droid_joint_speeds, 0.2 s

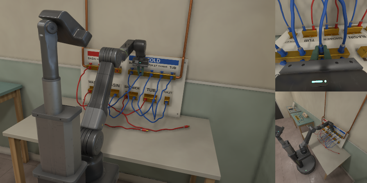R joints 2 43 34 1 83 -3, 756 -86 1140, 34 0 -94, -2 100 0, 16. Torso joints 397. Base. Camera -701 -381 1531, 92 19 -34, 23 -97 6

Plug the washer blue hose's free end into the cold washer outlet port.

[0.00, 0.08, -0.12, 0.00, 0.04, 0.00, 1.00, 0.000, 0.000, 0.000, 0.00]
